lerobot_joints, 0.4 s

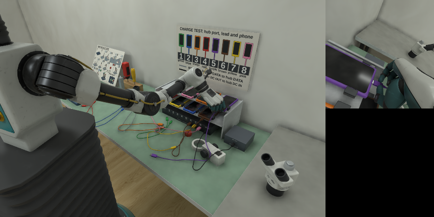R joints 48 19 44 -29 -89 103, 551 -540 894, 16 -13 -98, -38 -92 6, 1, tips 15 35 106, 18 57 109, 7 45 63, -10 43 55, -22 42 50. Torso joints 359. Base. Camera -323 -632 1442, 78 35 -52, 39 -92 -4
{"j1.pos": 48.0, "j2.pos": 18.8, "j3.pos": 44.1, "j4.pos": -29.1, "j5.pos": -88.5, "j6.pos": 102.5, "grip.pos": 1, "thumb_x.pos": 15.0, "thumb_y.pos": 34.9, "thumb_z.pos": 106.5, "index_x.pos": 18.3, "index_y.pos": 57.0, "index_z.pos": 108.9, "middle_x.pos": 6.7, "middle_y.pos": 45.3, "middle_z.pos": 62.7, "ring_x.pos": -9.9, "ring_y.pos": 42.9, "ring_z.pos": 55.3, "little_x.pos": -22.2, "little_y.pos": 41.8, "little_z.pos": 50.2, "t1.pos": 358.8, "forward.pos": 0.0, "left.pos": 0.0, "turn_left.pos": 0.0}

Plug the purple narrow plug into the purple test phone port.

{"j1.pos": 48.8, "j2.pos": 21.8, "j3.pos": 46.4, "j4.pos": -17.5, "j5.pos": -89.5, "j6.pos": 100.7, "grip.pos": 0, "thumb_x.pos": 20.5, "thumb_y.pos": 53.1, "thumb_z.pos": 95.9, "index_x.pos": 22.2, "index_y.pos": 39.3, "index_z.pos": 96.1, "middle_x.pos": 6.7, "middle_y.pos": 45.9, "middle_z.pos": 62.0, "ring_x.pos": -10.6, "ring_y.pos": 42.8, "ring_z.pos": 55.3, "little_x.pos": -21.8, "little_y.pos": 41.9, "little_z.pos": 50.3, "t1.pos": 358.8, "forward.pos": -0.1, "left.pos": 0.3, "turn_left.pos": 0.0}
